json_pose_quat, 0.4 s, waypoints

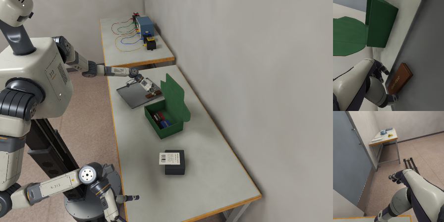R 439 -495 1045, 77 -7 -64, -9 -100 0, 96, tips 15 -12 123, 21 106 124, 4 106 125, -13 107 122, -28 104 102. L 544 496 839, 53 28 -80, -47 88 0, 36, tips 15 -12 124, 15 -82 125, 6 -43 74, -10 -40 66, -21 -39 60. Base. Camera 529 -755 1807, 7 72 -69, 99 -10 0
{"right": {"position": [0.439, -0.495, 1.045], "rotation": [0.018, 0.905, -0.040, 0.424], "gripper": 0.096, "thumb": [0.015, -0.012, 0.123], "index": [0.021, 0.106, 0.124], "middle": [0.004, 0.106, 0.125], "ring": [-0.013, 0.107, 0.122], "little": [-0.028, 0.104, 0.102]}, "left": {"position": [0.544, 0.496, 0.839], "rotation": [0.308, -0.228, 0.921, 0.076], "gripper": 0.036, "thumb": [0.015, -0.012, 0.124], "index": [0.015, -0.082, 0.125], "middle": [0.006, -0.043, 0.074], "ring": [-0.010, -0.040, 0.066], "little": [-0.021, -0.039, 0.060]}, "base": [0.000, 0.000, 0.000]}

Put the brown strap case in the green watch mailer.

{"left": {"position": [0.547, 0.498, 0.822], "rotation": [0.308, -0.228, 0.920, 0.076], "index": [0.016, -0.083, 0.125]}}
